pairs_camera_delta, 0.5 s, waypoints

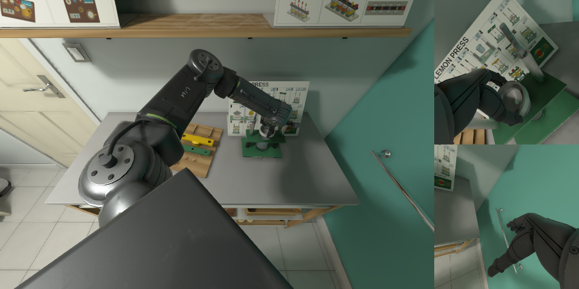R 500 104 241, 0 61 79, 74 -53 41, 81, tips 13 -10 103, 18 89 104, 3 90 105, -11 90 102, -24 88 86. L 245 -71 701, 0 61 79, -17 78 -61, 68, tips 13 0 104, 20 -80 106, 6 -80 105, -8 -35 48, -18 -34 44. Base. Head 48 52. Camera 661, 0 -61 -79

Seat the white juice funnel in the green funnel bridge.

R: position x=+0 y=+0 z=+0 rotation rx=+0.1 ry=+0.1 rz=+0.0 | L: position x=-2 y=+3 z=+1 rotation rx=+0.0 ry=+0.5 rz=+0.4 grip=-14 thumb thumb_x=+0 thumb_y=-17 thumb_z=+0 index index_x=+0 index_y=+7 index_z=+1 middle middle_x=+0 middle_y=+10 middle_z=+0 ring ring_x=+0 ring_y=+0 ring_z=+0 little little_x=+0 little_y=+0 little_z=+0 | base forward=+0 left=+0 turn_left=+0.0
